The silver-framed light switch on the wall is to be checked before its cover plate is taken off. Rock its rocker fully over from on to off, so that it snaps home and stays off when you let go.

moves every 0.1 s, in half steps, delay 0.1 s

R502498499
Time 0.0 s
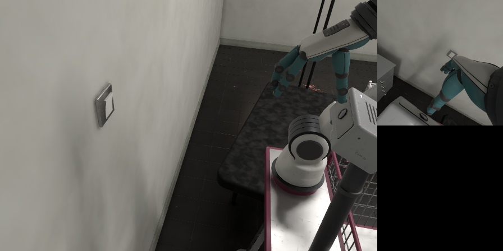C536 R560572379500600500402500520096t515488623i521606624m504606625r487607622e659563423

Rt507504501i500503499m500501500
Rt537527501i501509496m500509499r500504499
R504498498t558557487i503525486m500522495r499513495
Rt551582467i505531479m500539482r497528485
Rt512588453i505530475m500536479r495531480
Rt486563463i503515485
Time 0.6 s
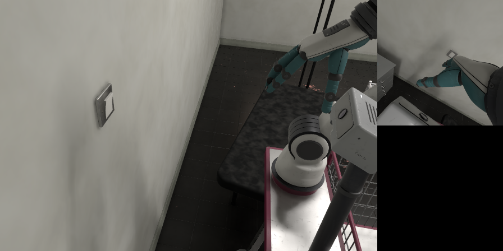C536 R560572379500600500402500520075t573539613i524627613m504629620r486621616e659563423

Ri501504496m501508493r498509492
Rt487511495i501502498m501499501
Rt493498505i501493506m500468519r501487510
Rt491489513i502481515m500414514r503444521
Rt485483516i502472519m501394471r506404494
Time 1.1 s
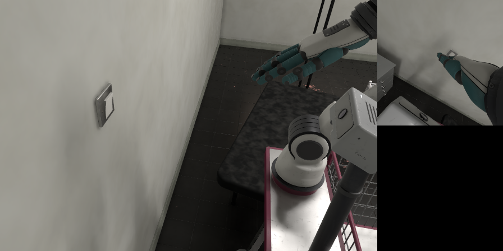C536 R560572379500600500402500520026t558601578i527640602m504644610r483639603e659563423

Rt478482512i502480513m501424444r507411454
Rt482490505i500487506r503452439
Rt490494502i500494502r501490460
Rt497497500m500500493
Rt500496502m500501495r500501496
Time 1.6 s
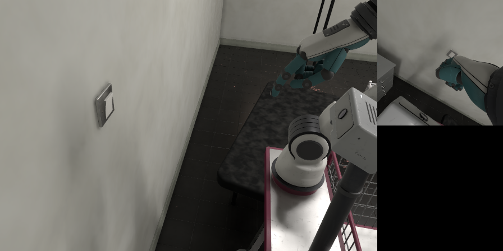C536 R560572379500600500402500520000t533582594i529610621m505539568r490537561e659563423

R494500501498498501500t500497500
R479504503497494503500t500498500
R459510507493490505500
R443514510490488507500
R425522513487484510500
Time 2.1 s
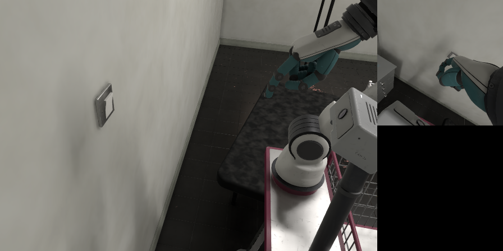C536 R553574380498600497401498515000t533578594i529610621m505540564r490538559e656561426

R412528514485482515500
R401532519484482518500
R402534521482484519500
R399538524481486521500
R404538525483488525500
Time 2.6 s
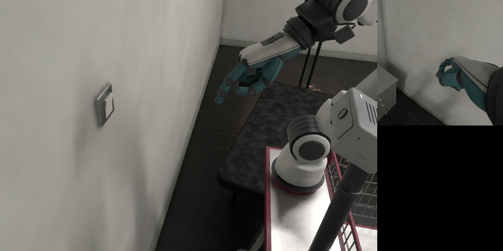C536 R531581384488598483401488501000t533578594i529610621m505540564r490538559e650556433

R402542525483490527500
R405544528486494528500
R405546533487500530500
R410546535489504531500
R415552539493506534500
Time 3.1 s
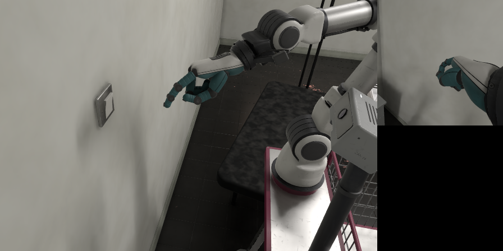C536 R505592391469590469406466497000t533578594i529610621m505540564r490538559e637550440

R420556546496510535500
R430554546498514536500
R435554550502520534500
R447550547507522532500
R455546548511524530500
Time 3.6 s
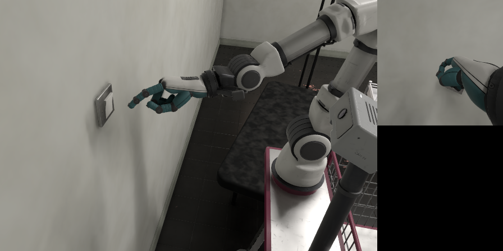C536 R482607404438574473422438509000t533578594i529610621m505540564r490538559e616545437

R464542548513524529500
R472538545516526526500
R478534540518524525500
R484530538519524524500
R492524532520522522500
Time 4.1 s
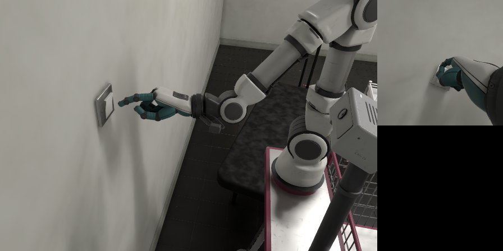C536 R473617416420560495440422514000t533578594i529610621m505540564r490538559e598544440

R497520523518520516500
R501514517515514513500
R503508512511510510500
R502502505507506506500
hold
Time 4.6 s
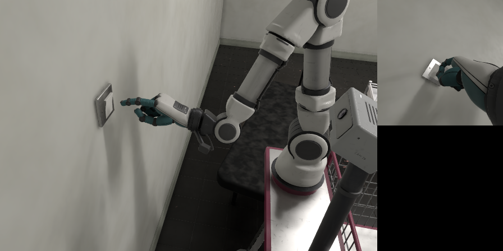C536 R472622423413547516454412510000t533578594i529610621m505540564r490538559e578546445

hold
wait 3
R503494497
hold
hold
R500498500
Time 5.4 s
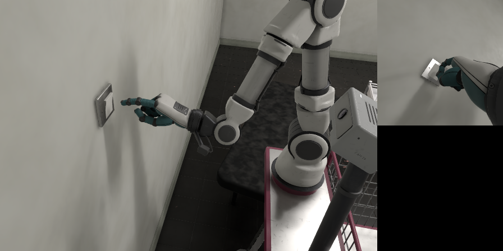C536 R472622423413547517454412509000t533578594i529610621m505540564r490538559e579546445

R495496502503502501500
R486494504
R480494504
R478494505
R478494505
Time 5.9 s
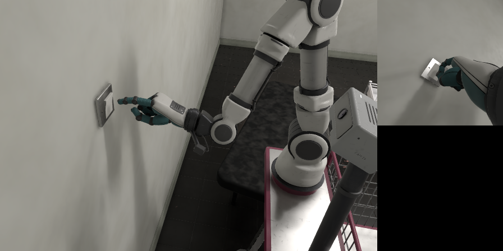C536 R469621424413547518454412509000t533578594i529610621m505540564r490538559e576547446

R482496504
R483498501
R487498501
R489496500
R491496500i500499501
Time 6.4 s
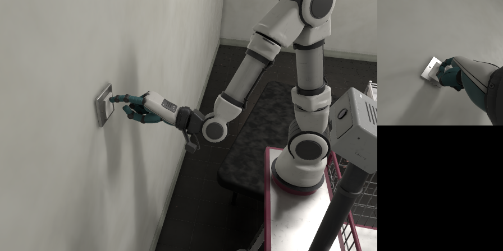C536 R463621425413546518454411509000t533578594i529610621m505540564r490538559e572548447

R496498500
hold
Ri501502499
hold
R500498500
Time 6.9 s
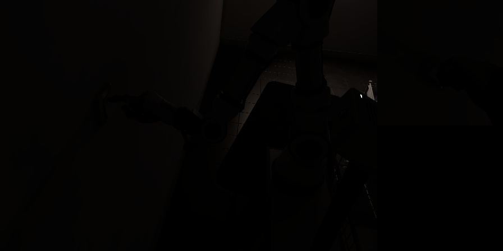C536 R463621425413545518455411508000t533578594i528608622m505540564r490538559e572548448

R514498496
R532496493i501502500
R560482487i500501500
R578466483
R580452483i500499500
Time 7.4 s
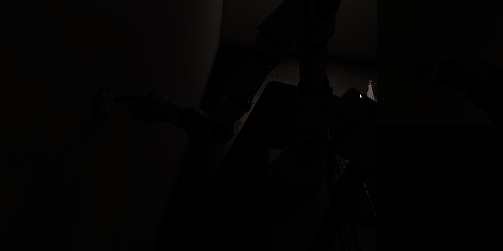C536 R471619424413546518455411509000t533578594i529611621m505540564r490538559e584545443

R572446484i500499500
R553454488
R538468492
R520484496
hold
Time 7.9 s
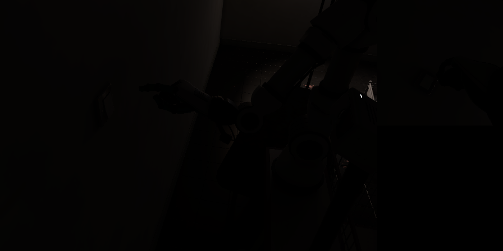C536 R485609421413547518454411509000t533578594i529609621m505540564r490538559e609544436

hold
hold
R502496499
hold
hold
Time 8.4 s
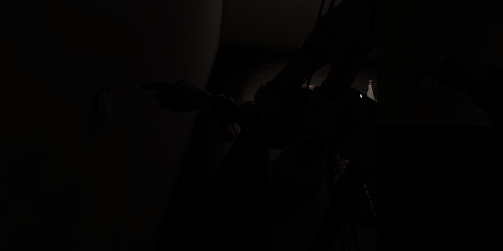C536 R485608421413547518454412509000t533578594i529609621m505540564r490538559e609544436

hold
hold
hold
hold
hold
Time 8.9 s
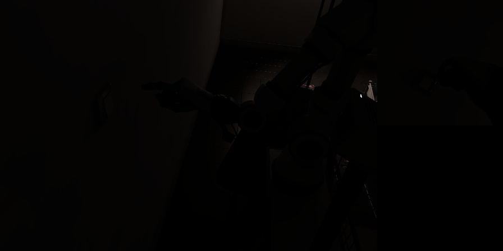C536 R485608421413547518454412509000t533578594i529609621m505540564r490538559e609544436

done
